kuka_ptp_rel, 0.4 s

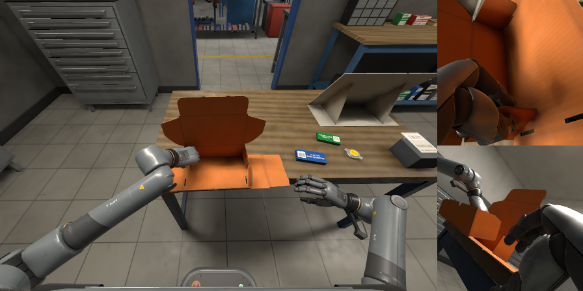R joints -9 15 34 92 111 -101 -87, 399 -308 811, 34 76 -56, 22 51 83, 58, tips 17 9 123, 27 84 125, 6 84 125, -16 85 121. L joints 10 45 -39 124 23 -53 -17, 520 121 837, 45 17 -88, -41 91 -3, 0, tips 14 -41 123, 24 -53 125, 6 -54 123, -14 -42 56. Torso joints 639. Base. Head 0 49. Camera 125 -1 1391, 66 0 -75, 0 -100 0

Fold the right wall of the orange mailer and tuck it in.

R: PTP_REL {A1 0.23, A2 0.11, A3 0.41, A4 -1.59, A5 0.73, A6 -0.68, A7 -0.84}
R: GRIP(58.0)
L: PTP_REL {A1 0.04, A2 -0.05, A3 -0.04, A4 0.02, A5 -0.06, A6 -0.08, A7 0.04}
